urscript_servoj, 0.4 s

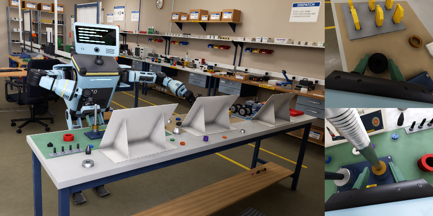R joints 131 50 -115 120 -138 63 88, 580 -227 895, 69 0 -73, 0 -100 0, 55. L joints 119 77 -113 64 -122 45 69, 517 797 844, 35 59 -73, 86 -50 1, 54. Torso joints 376. Base. Camera 2041 -895 1438, -75 61 -25, 61 79 9
servoj([2.2785, 0.8691, -2.0074, 2.0927, -2.4049, 1.0951, 1.5280]) # right
rq_move(127) # right
servoj([2.0851, 1.3473, -1.9639, 1.1150, -2.1322, 0.7816, 1.2047]) # left
rq_move(131) # left
set_torso([0.376])
set_base([0.000, 0.000, 0.0000])

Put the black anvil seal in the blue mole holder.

servoj([2.3890, 0.9589, -1.9819, 2.2865, -2.2954, 1.0537, 1.3547]) # right
rq_move(90) # right
servoj([2.1516, 1.5086, -1.9056, 1.4950, -2.2434, 0.8667, 1.1528]) # left
rq_move(144) # left
set_torso([0.378])
